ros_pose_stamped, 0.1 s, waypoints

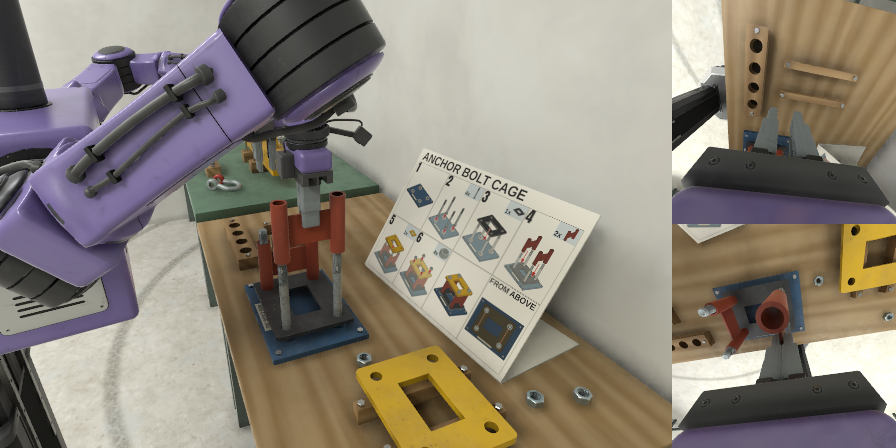R 404 -74 238, 0 0 -100, -9 -100 0, 4. L 460 306 212, 0 0 -100, 100 -9 0, 20. Base. Camera 145 -677 538, 41 80 -43, 89 -46 -1
right_pose: {position: {x: 0.4042, y: -0.0743, z: 0.2375}, orientation: {x: -0.999, y: 0.046, z: 0.001, w: 0.002}}
right_gripper: {position: 0.0037}
left_pose: {position: {x: 0.4598, y: 0.3061, z: 0.2119}, orientation: {x: 0.740, y: 0.673, z: -0.001, w: 0.001}}
left_gripper: {position: 0.0202}
base: {forward: 0.0000, left: 0.0000, turn_left: 0.000}

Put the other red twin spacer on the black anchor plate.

right_pose: {position: {x: 0.4026, y: -0.0746, z: 0.2300}, orientation: {x: -0.999, y: 0.048, z: 0.001, w: 0.002}}
right_gripper: {position: 0.0000}
left_pose: {position: {x: 0.4594, y: 0.3062, z: 0.2121}, orientation: {x: 0.737, y: 0.676, z: 0.000, w: 0.001}}
